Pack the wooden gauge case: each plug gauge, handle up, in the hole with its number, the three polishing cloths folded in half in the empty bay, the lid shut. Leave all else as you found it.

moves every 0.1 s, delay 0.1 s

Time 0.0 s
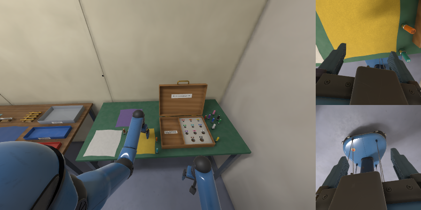C542 R550699302500600500596500470094e555662225 L467699378500600500596500471094e458650299 E518541

hold
E491510
E469534
E445560
E433573
E442563
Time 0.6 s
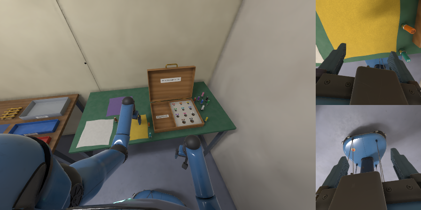C554 R535694311500600500599500489094e554658237 L439694371500600500599500489094e445646292 E507553

hold
hold
hold
hold
hold
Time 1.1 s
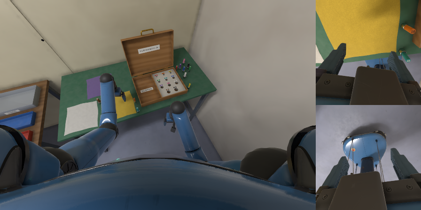C562 R524691317500600500600500501094e553655245 L422691364500600500600500501094e437643286 E500560

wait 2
L493500501500499500497
L485501503500497500490
L477503505500495500500
L469504506500494500480
L462504508500492500500
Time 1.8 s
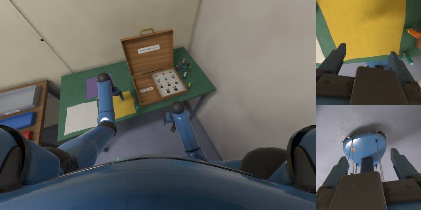C562 R524691317500600500600500501094e553655245 L412693366500600500600500508080e433640289 E500560

L458504509500491500485
L456505509500491500500
L455505509500491501491
L456504510501491501500
L457504509501491500493
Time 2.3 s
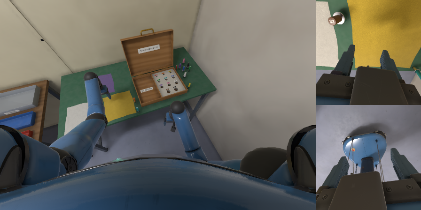C562 R524691317500600500600500501094e553655245 L388695371500600500597500525056e421630298 E500560

L460504508500492500500
L465503507500493501496
L474502506500494501500
L483501504501496500500
L492499502
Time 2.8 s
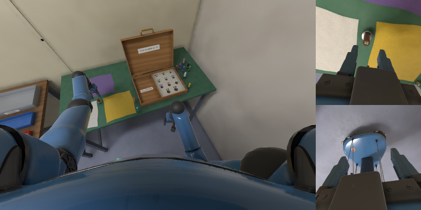C562 R524691317500600500600500501094e553655245 L372697374500600499593500536045e409614308 E500560

L498500500
hold
hold
L500505502500500501497
L501509501500500501493e493471517
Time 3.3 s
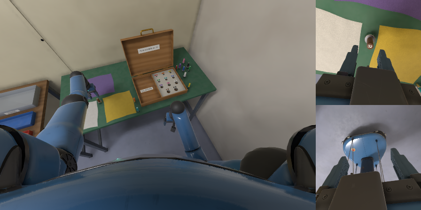C562 R524691317500600500600500501094e553655246 L370698374500600500593500537045e407611310 E500560

L502506499e492469516
L501502499e495483509
Le498496503
hold
hold
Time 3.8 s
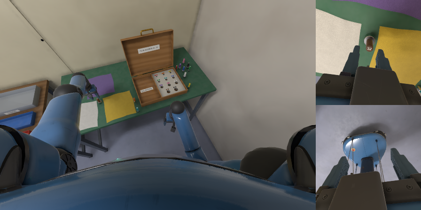C562 R524691317500600500600500501094e553655245 L371700374499600500593500537038e406602313 E500560

hold
hold
hold
L500499500500500500462
hold
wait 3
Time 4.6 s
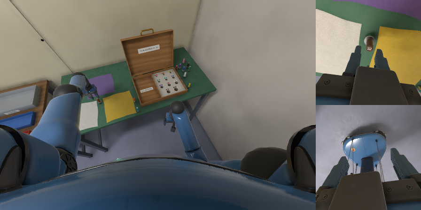C562 R524691317500600500600500501094e553655245 L371700374499600500593500537018e406602313 E500560

hold
hold
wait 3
L500500499500500500538
hold
hold
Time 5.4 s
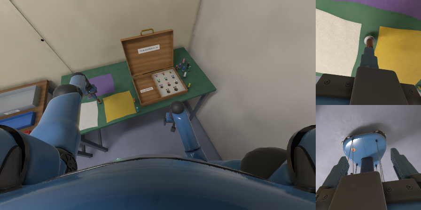C562 R524691317500600500600500501094e553655245 L371700374500600500593500537000e405602314 E500560

hold
L501500500
hold
hold
hold
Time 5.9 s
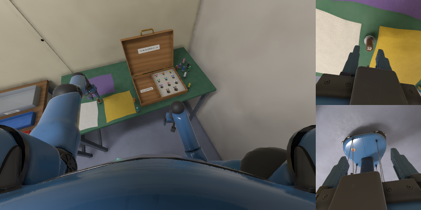C562 R524691317500600500600500501094e553655245 L371701374500600500593500537038e405602314 E500560

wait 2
R500502500e500503500 L500502500e500506499
R500508500e500510500 L500508500e500512499
R500516500e500517500 L500516500e501521498
R500522500e500520499 L500522500e502528496
R500523500e500521499 L500523500e501528497
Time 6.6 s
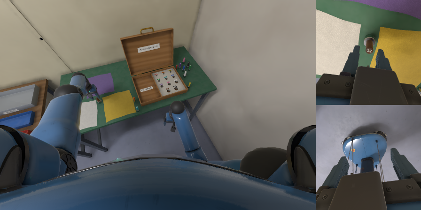C562 R524692317500600500600500501094e553655245 L371701374500600500593500537038e406604313 E500560

R500519500e500521500 L499519500e499519501
R500512499e500517501 L499512501e497506505
hold
hold
hold
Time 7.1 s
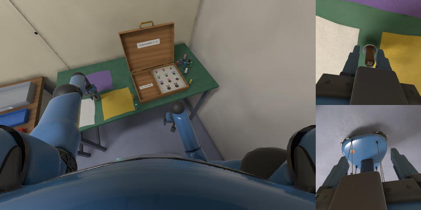C562 R524691317500600500600500501094e553655245 L371700374500600500593500537038e406602313 E500560

hold
hold
L501500500500500500488e504514496
L502500500500500500462e507524491
Le505517493
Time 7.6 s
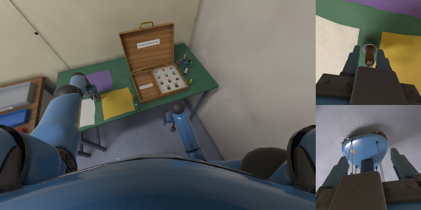C562 R524691317500600500600500501094e553655245 L371700374500600500593500537038e407608311 E500560

hold
L501499500
hold
hold
hold
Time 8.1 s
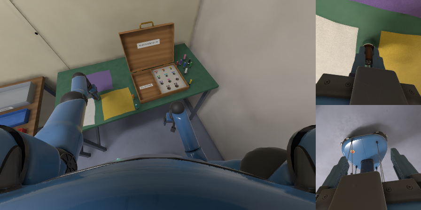C562 R524691317500600500600500501094e553655245 L372700374499600500593500537017e408610310 E500560

hold
R500497500 L500497500e498494503
R500491500e500492500 L500491500e498487502
R500483500e500484500 L500482500e499482501
R501478500e500479500 L500476499e501483498
R501477499e500478500 L500475499e501483497
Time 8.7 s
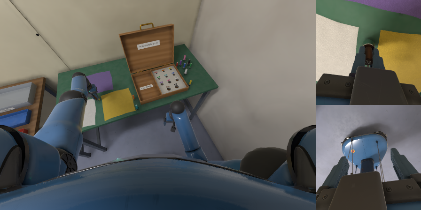C562 R524691317500600500600500501094e553654245 L372700374500600500593500537017e408608310 E500560

R500480499e500479500 L500479498e499477501
R500487499e500486500 L500486500e498480503
R500496500
hold
hold
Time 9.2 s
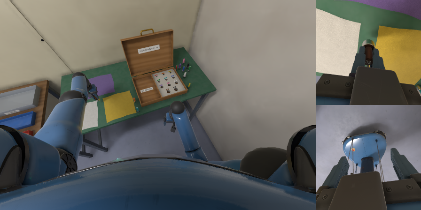C562 R524691317500600500600500501094e553655245 L372700374500600500593500537017e408610310 E500560

hold
hold
L503495497
L506491494
L511489491
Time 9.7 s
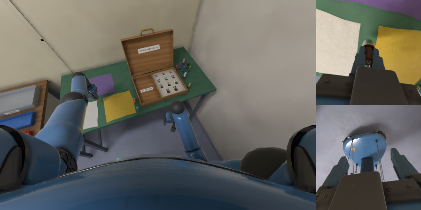C562 R524691317500600500600500501094e553655245 L372699374500600500593500537017e410617306 E500560

L515485488
L520484483
L528486478500503500500
L535490474499505500500
L537495473499506499500
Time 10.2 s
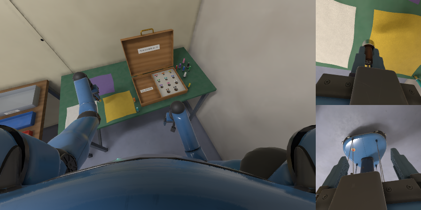C562 R524691317500600500600500501094e553655245 L386691363499600500594501534017e422636291 E500560

L537498473500506499500
L537500473500506500500
L538500473499506500500
L538500473499506499500
L537500473500506499500
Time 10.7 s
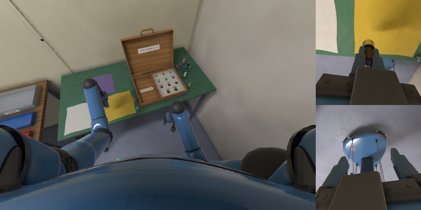C562 R524691317500600500600500501094e553655245 L404691350499600500597501524017e434648275 E500560

L537500473500506500500
L538499473500506500500
L538499474500506500500
L537499473499506499500
L537500473499506499500
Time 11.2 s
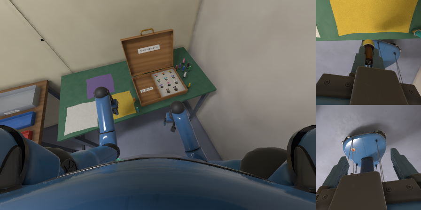C562 R524691317500600500600500501094e553655245 L425691335499600500599501513017e443653258 E500560

L536500474500506500500
L532500477500506500500
L527499480500505499500
L520499486500503499500
L513500491
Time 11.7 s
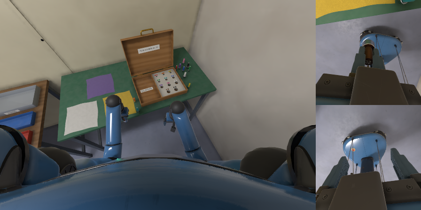C562 R524691317500600500600500501094e553655246 L443691323500600500600500503017e446655246 E500560

L506500496499501500500
hold
hold
L500499500
hold
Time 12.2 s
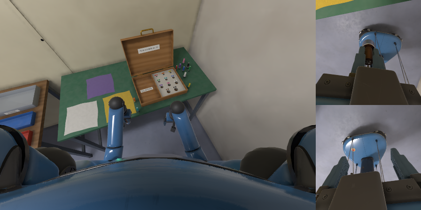C562 R524691317500600500600500501094e553655245 L445691321500600499600500501017e446655245 E500560

B502498501
B506495503
B510492506
L502500502500500500500 B514489508
B518486509
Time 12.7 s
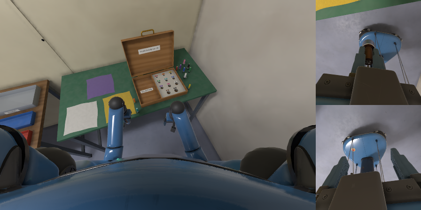C561 R524691317500600500600500501094e553655245 L445691321500600500600500501017e446655245 E500560

B521484511
B523481513
B526479515
L500499499 B530477516
B533475518
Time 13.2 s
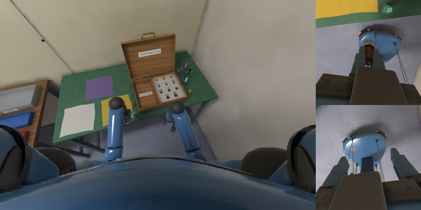C561 R524691317500600500600500501094e552655244 L445691321500600500600500501017e445655244 E500560

B535473519
B536471520
B538470521
B539469522
B540469522
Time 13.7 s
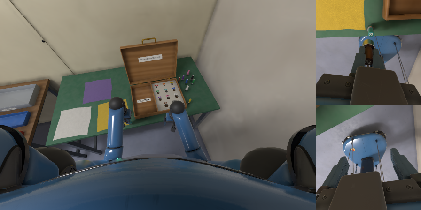C562 R524691317500600500600500501094e551655243 L445691321500600500600500501017e444655243 E500560

B541469522
B542468522
B541468522
B541468523
B540469522
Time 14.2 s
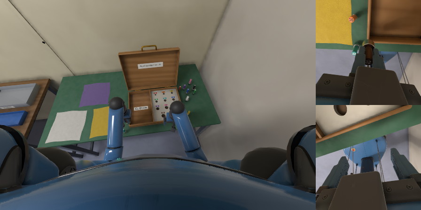C562 R524691317500600500600500501094e553655245 L445691321500600499600500501017e446655244 E500560

B538470521
B536472520
B535472520
B534474518
B531476517
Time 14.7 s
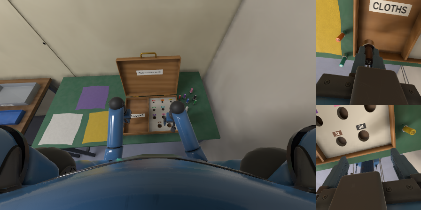C562 R524691317500600500600500501094e553655245 L445691321500600500600500501017e446655245 E500560

B528478515
B525480514
B522483512
B518486510
B514488508
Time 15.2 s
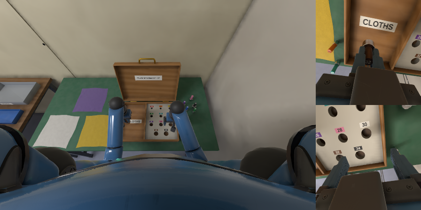C562 R524691317500600500600500501094e552655245 L445691321500600499600500501017e446655244 E500560

B511491506
B508494504
hold
hold
hold
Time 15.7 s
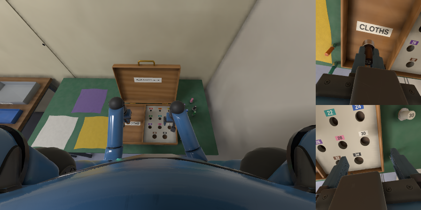C562 R524691317500600500600500501094e553655245 L445691321500600499600500501017e446655244 E500560

hold
hold
hold
R501500500500500500496 L502499500
R503500498 L506500497
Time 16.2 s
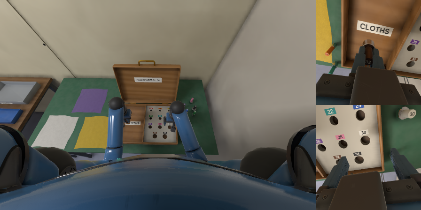C562 R524691317500600500600500501094e553655245 L445691321500600500600500501017e446655244 E500560

R505501494500500500487 L512500494
R509501491 L521500491
R512501488500500500485 L528500487
R515503486 L535501484
R517503485500500500488 L539501483
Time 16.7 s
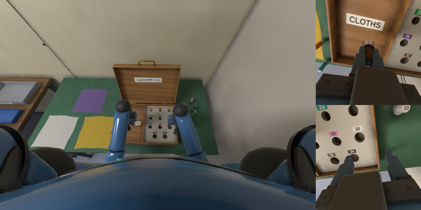C562 R531692311500600500600500501063e555655239 L460692315499600500600501501017e446655240 E500560

R517503484 L540501483
R517503483500500500489 L540502483
R517503483 L540502483
R517504484500500500486 L540502482
R517505485 L541502482
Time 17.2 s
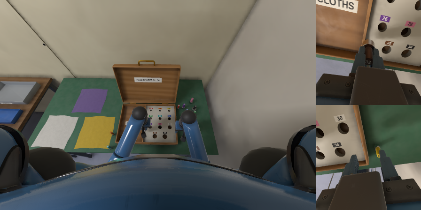C562 R539694303499600500600501501034e558654227 L480693306499600500600501501017e444655238 E500560

R515507485 L539504484
R511511489 L529512488500501499500
R506514495 L518521493
R502512498 L508521497
R500509499 L501516499
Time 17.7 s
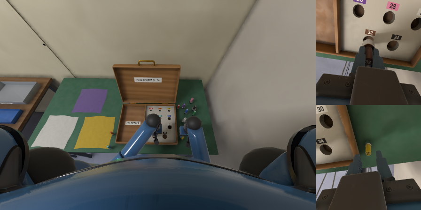C562 R544701298499600500600501501034e558652220 L494702301500600500600500500017e444655240 E500560

L499508500
R500501500
hold
hold
hold
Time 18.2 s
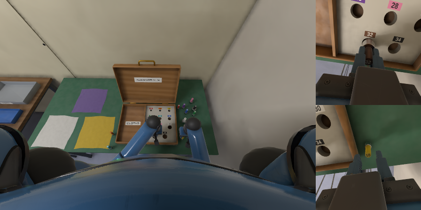C562 R544701298500600500600500501034e558652220 L494703301500600500600500500017e444655239 E500560

hold
L500500500
L499501498
L499502498
L500502499
L500503500
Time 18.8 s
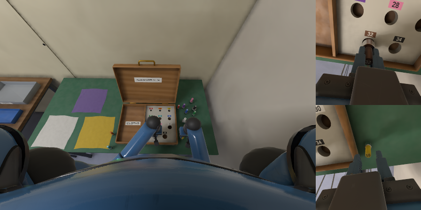C562 R544701298500600500600500501034e558652220 L494704300500600500600500500017e444655239 E500560

L500504500
L500504500
L500504499
L500505499
L500505500
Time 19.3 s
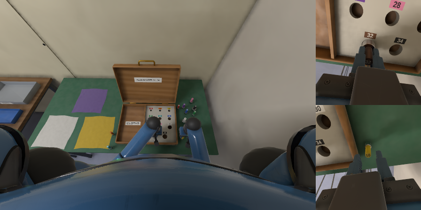C562 R544701298500600500600500501034e558652220 L494707300500600500600500500017e444655238 E500560

L500505500
L500505500
L500505500
L500504500
L500504500
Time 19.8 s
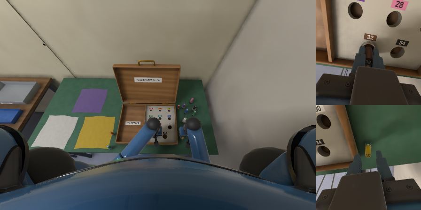C562 R544701298500600500600500501034e558652220 L494710300500600500600500500017e444655238 E500560

L500505500
L500503500
L500499500
hold
hold
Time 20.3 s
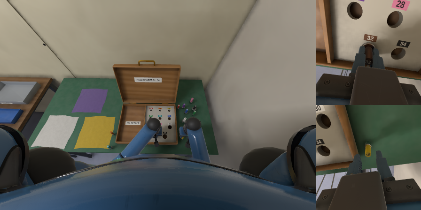C562 R544701298500600500600500501034e558652220 L494711300500600500600500500017e443655238 E500560

hold
hold
hold
R500503500 L500500500500500500515
R500506500
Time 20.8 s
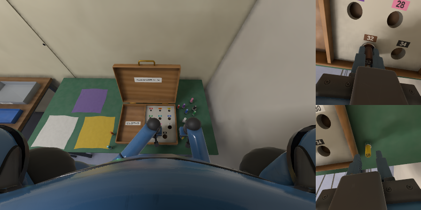C562 R544701298500600500600500501034e558652220 L494711301500600500600500500017e444655238 E500560

R499509500
R499511500
R500512499
R500512499
R500512500
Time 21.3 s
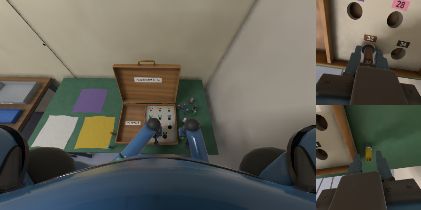C562 R544708298500600500600500501034e558652219 L494711300500600500600500500032e444655238 E500560

R500512500
R500509500
R500507500
hold
hold
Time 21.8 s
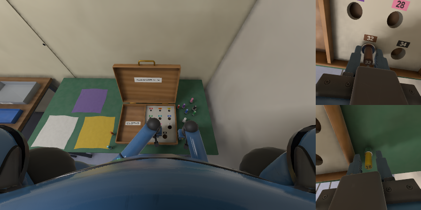C562 R544713298500600500600500501034e558652219 L494711300500600500600500500032e444655238 E500560

hold
R500500500500500500466
hold
hold
hold
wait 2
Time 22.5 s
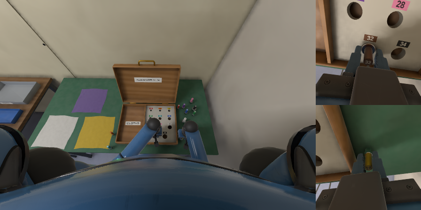C562 R544713298500600500600500501013e558652219 L494711300500600500600500500032e444655238 E500560

hold
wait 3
R500493500 L499493500
R500485500 L499484500
R500477500 L499475499
R500470500500501499500 L496469500
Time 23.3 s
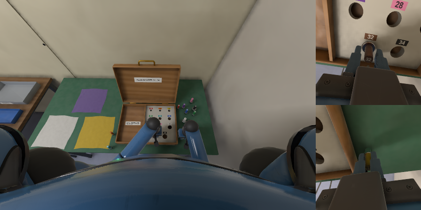C562 R544708298500600500600500501013e558652219 L493706300500600500600500500032e444655238 E500560

R499464503 L483472501
R496463509499500500500 L468479502
R491473521 L458489502
R487486533 L454497503
R485495540 L453501503
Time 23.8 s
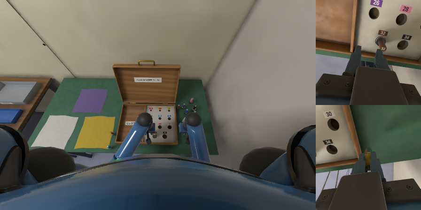C562 R541692305500600500600500500013e556654232 L479695301501600500600499500032e441654232 E500560

R484498541 L452501503
R484499541 L452501503
R485500540 L453500503
R485500540 L453500503
R485499540 L452501502
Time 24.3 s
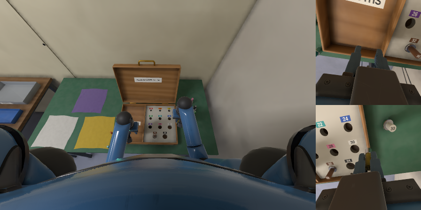C562 R533691327500600499600500500013e551654255 L453695302501600500600499500032e445654225 E500560

R484499540 L452501503
R484500540 L452501503
R485503540 L452501503500499502500
R486507536 L453501503
R491516524 L459505503
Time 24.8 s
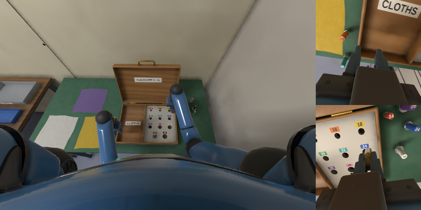C562 R524692349500600499600500500013e545648275 L427695303500600500600500501032e450654230 E500560

R496525511 L467510502
R499523503 L481514500
R500516499 L494514499
R501508499 L500509500
R501503499
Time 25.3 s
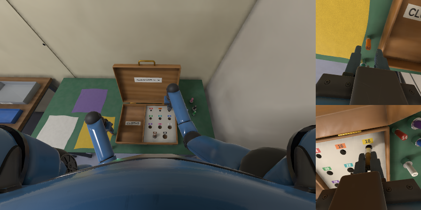C562 R522703354500600499600500500013e544648277 L415701304500600500600500501032e450655233 E500560

hold
L499500500
hold
R500500500
R500501500
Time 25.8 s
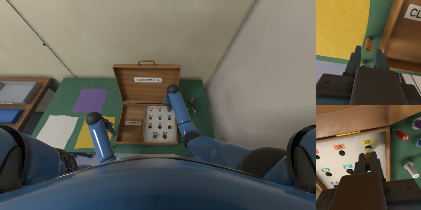C562 R522703354500600500600500500013e544648277 L415701304499600500600501501032e450655233 E500560

R500502501
R500503500
R501504500
R500505499
R500505500
